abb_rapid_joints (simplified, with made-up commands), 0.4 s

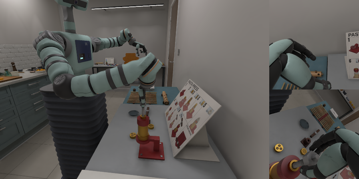R joints 40 46 -13 76 134 -127 -32, 474 -301 260, 0 0 -100, -14 99 0, 34, tips 13 16 104, 18 63 105, 3 63 105. L joints 65 80 -46 136 89 -95 142, 438 200 441, 24 -43 -87, -87 -50 0, 34, tips 13 -7 105, 13 -71 105, 5 -36 62. Torso joints 370. Base. Camera 509 -828 499, -12 94 -32, 99 13 -2
T_ROB_R: MoveAbsJ [39.6,45.8,-13.5,75.8,133.6,-126.8,-32.5], v10, fine, tool0;
T_ROB_R: g_MoveTo 33.9;
T_ROB_R: Set_thumb [12.9,16.1,104.1];
T_ROB_R: Set_index [17.7,62.6,105.4];
T_ROB_R: Set_middle [3.4,62.6,105.3];
T_ROB_L: MoveAbsJ [65.3,79.8,-45.5,135.6,88.5,-95.0,141.9], v10, fine, tool0;
T_ROB_L: g_MoveTo 34.1;
T_ROB_L: Set_thumb [12.6,-7.0,104.6];
T_ROB_L: Set_index [12.8,-71.0,105.4];
T_ROB_L: Set_middle [5.2,-36.4,62.4];
Set_torso [370.3];
Set_base [0.0,0.0,0.0];

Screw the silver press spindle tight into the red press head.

T_ROB_R: MoveAbsJ [57.5,47.5,-40.8,58.9,159.6,-148.4,-55.8], v300, fine, tool0;
T_ROB_R: g_MoveTo 33.7;
T_ROB_R: Set_thumb [13.1,16.1,104.1];
T_ROB_R: Set_middle [3.4,62.7,105.3];
T_ROB_L: MoveAbsJ [65.4,79.9,-45.5,135.7,88.7,-95.1,142.0], v10, fine, tool0;
T_ROB_L: Set_thumb [12.7,-7.1,104.6];
T_ROB_L: Set_index [12.8,-71.2,105.4];
T_ROB_L: Set_middle [5.2,-36.2,61.8];
Set_base [0.0,-0.1,0.0];
